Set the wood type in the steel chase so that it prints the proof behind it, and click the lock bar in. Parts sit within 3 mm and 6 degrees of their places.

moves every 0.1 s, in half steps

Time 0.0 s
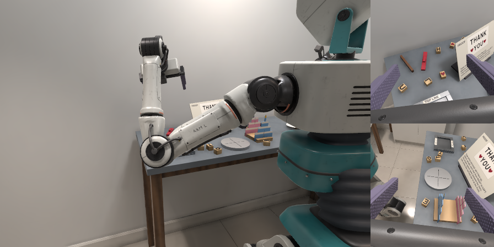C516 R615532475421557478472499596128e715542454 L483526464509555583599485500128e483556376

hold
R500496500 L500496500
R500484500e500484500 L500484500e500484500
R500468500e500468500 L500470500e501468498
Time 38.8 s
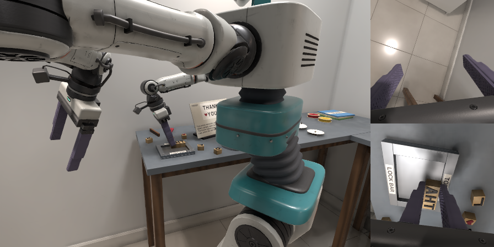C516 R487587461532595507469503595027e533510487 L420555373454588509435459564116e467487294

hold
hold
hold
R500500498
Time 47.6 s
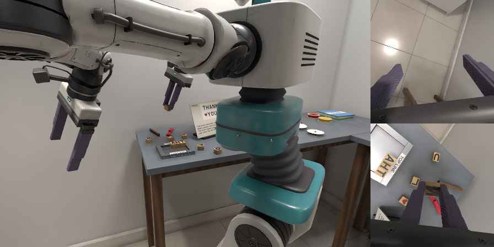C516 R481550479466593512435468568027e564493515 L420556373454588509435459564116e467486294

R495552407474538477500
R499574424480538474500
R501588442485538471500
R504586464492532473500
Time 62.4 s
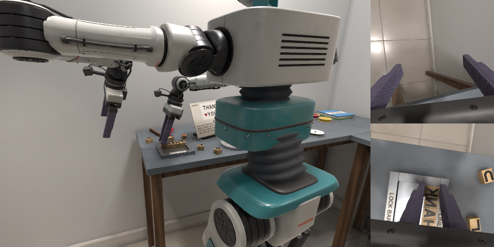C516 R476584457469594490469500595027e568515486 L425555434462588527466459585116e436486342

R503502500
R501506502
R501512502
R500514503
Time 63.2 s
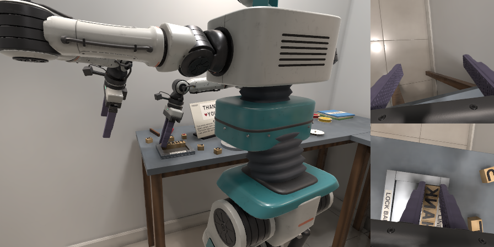C516 R476587458469594490469500595027e569517486 L425556434462588527466459585116e436486342

hold
R500500500500500500510
R500500500500500500507
hold
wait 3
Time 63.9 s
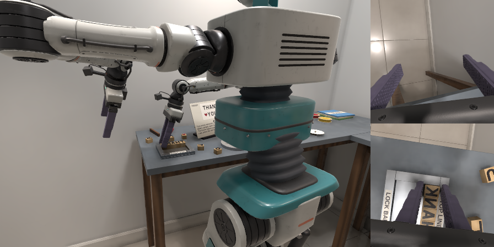C516 R476587458469594490469500595034e569517486 L425556434462588527466459585116e436487342

R500496500 L504502509496508501500
R500488500 L509504526490520503500
R498480501 L517506545485536506500
R498470501 L523508563483550510500
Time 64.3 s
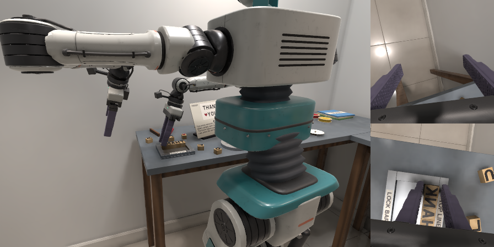C516 R476585458469594490469500595034e569516486 L427556439464589527481465592116e433494348

R502456503504500502512 L528510574482560513500
R508440511513502508500 L530510580482568516500
R524430525520504513500 L530510580484572519500
R545424539521504514500 L529508578488572521500
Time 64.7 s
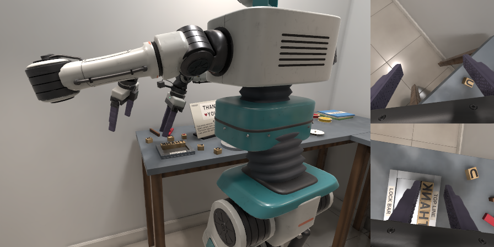C516 R478572461463593499471490595046e572509491 L433559456468589532532479592116e430509364

R561428551522504513500 L528508577488572524500
R571438557521504512500 L528508577489572526500
R576448561519504508500 L528510577489572526500e503514553
R583456563518504504500 L528508574488572527500
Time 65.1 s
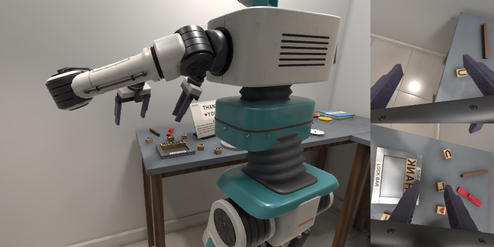C516 R493558473455588514476472593046e588501501 L440561473472587540578497562116e431515377

R587460565516504501500 L527508572484572529500
R588462564512504496500 L529510571482572529500
R588462564510504493500 L529510571479572526500
R588462564510504490500 L529512571475570524500
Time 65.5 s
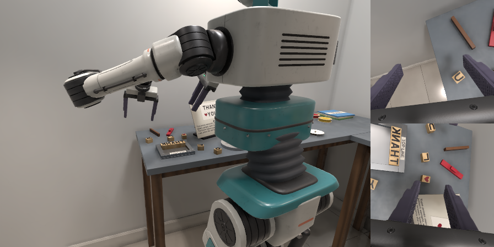C516 R512549487456586525478463590046e608494505 L446563489476588542597521511116e433516392

R590464563508504487500 L529514568470570520500
R590464563506504485500 L529516566466570515500
R589464561506504485500 L529520561463568508500
R586462558508502487500 L528528557461566502500
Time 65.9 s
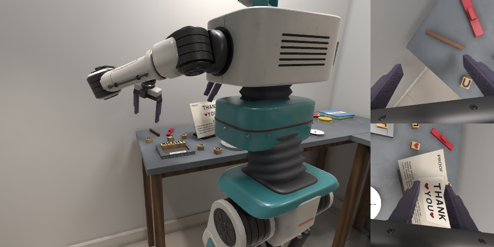C516 R532540500465588531477460589046e626489505 L452567504486595529585526455116e440514413

R586462561508502487500 L525534546462560499500
R587462562509504488500e569478478 L518538534466552495500
R581464557510504490500e565478476 L512538519471540492500
R569470548510504493500 L505532506480528493500
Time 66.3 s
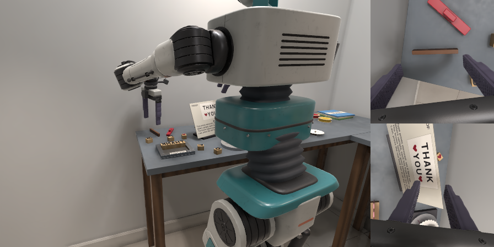C516 R551532513473589537475456586046e642484500 L457575511498600506561506421116e455510433

R553476537506502495500 L500520500488516497500
R536482525 L499510498494506499500
R522490516503502498500
hold
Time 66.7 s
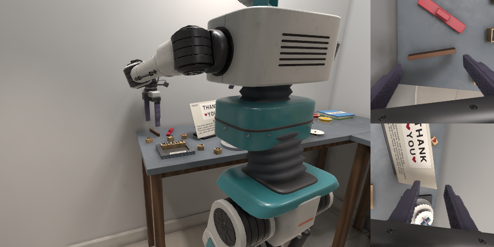C516 R559528519475588541475454585046e650484497 L458577511500600500554500416116e459509437

hold
hold
hold
L499516498
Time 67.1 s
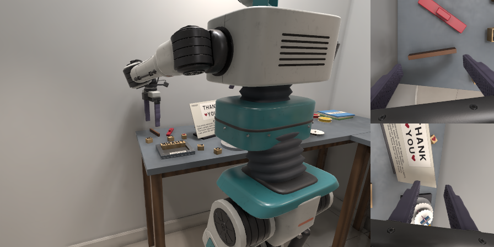C516 R560528520476588541475453585046e649484497 L457577511500600500555500416116e459509436

L499532498502498499500
L499540498
L498540501
L501536502
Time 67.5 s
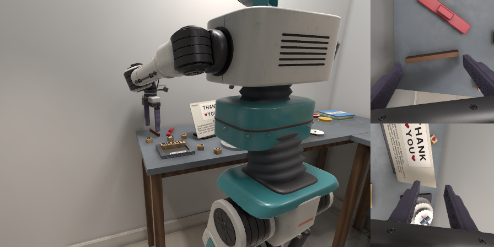C516 R559528520476588541475453585046e649484497 L457585511500600500555500417116e460513436

L500528500
L500518500
L500508500
hold
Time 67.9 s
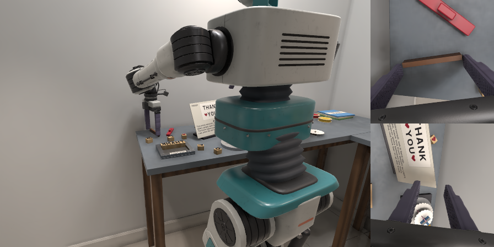C516 R559528520476588541475453585046e649484497 L457590511500600500555500417116e461514436

L500500500500500500490
hold
hold
hold
L500500500500500500493
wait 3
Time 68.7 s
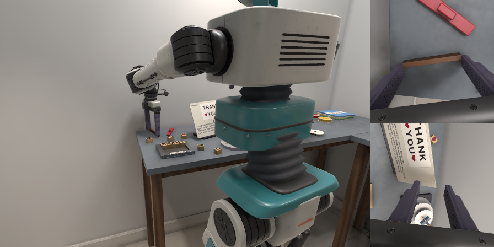C516 R559528520476588541475453585046e649484497 L457590511500600500555500417109e461514436

L500490500
L500480500
L500468500
L502458499500498500500
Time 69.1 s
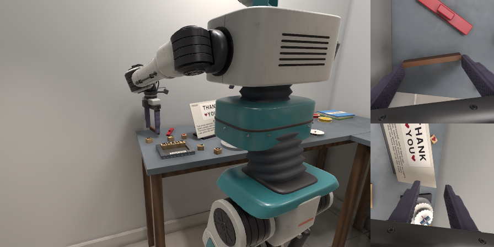C516 R559528520476588541475453585046e649484497 L457586511500600500555500417109e460513436

L511446492500488500500
L524440479499476498500
L551448461499464498500
L574462442500456500500
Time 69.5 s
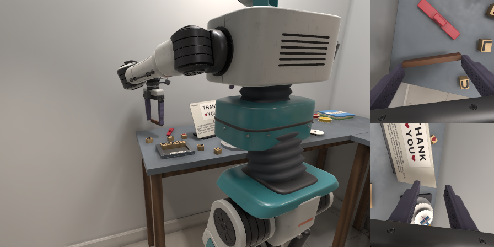C516 R559528520476588541475453585046e649484497 L463574507500600501569501427109e454510432

L584478432498452501500
L588488431499448498500
L591494431498448497500
L591496429498448497500e493512488
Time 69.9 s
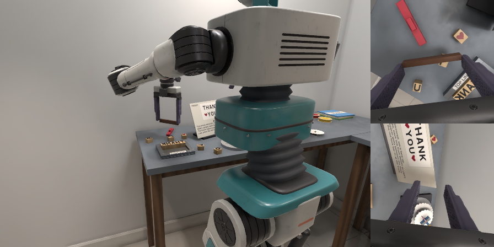C516 R559528520476588541475453585046e649484497 L482570492499600501591501458109e449515425

L590494430499448498500e495502494
L588494431499450498500e500492503
L580494440498458497500e504490509
L565496451498468497500e503484510
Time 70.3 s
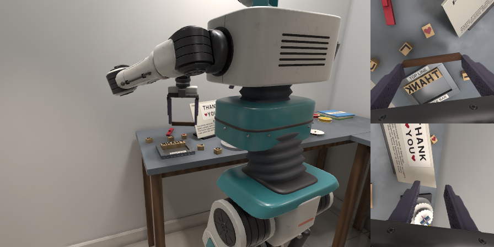C516 R559528520476588541475453585046e649484497 L501568477499600501600501493109e448514425

L548498464499478498500e506488511
L530498477499486498500
L514500489
hold
